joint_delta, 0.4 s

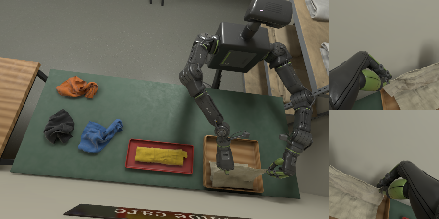R joints 109 19 -120 66 68 -27 77, 732 -61 182, 34 33 -88, 93 -2 36, 0, tips 14 43 125, 24 49 125, 6 52 126, -10 43 56, -22 42 51. L joints 81 31 -63 69 57 -47 40, 731 150 198, 35 -35 -87, -93 0 -37, 0, tips 15 -42 125, 24 -47 124, 6 -50 127, -10 -43 56, -22 -42 51. Torso joints 379. Base. Camera 752 -448 1005, -34 5 -94, -9 99 8

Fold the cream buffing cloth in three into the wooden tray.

R513524486577520467525501t507541476i494480489m499480487r500500500l500500500 L481534498571517441533501t505460476i492517491m497521486r500501501l501501500 B500500500
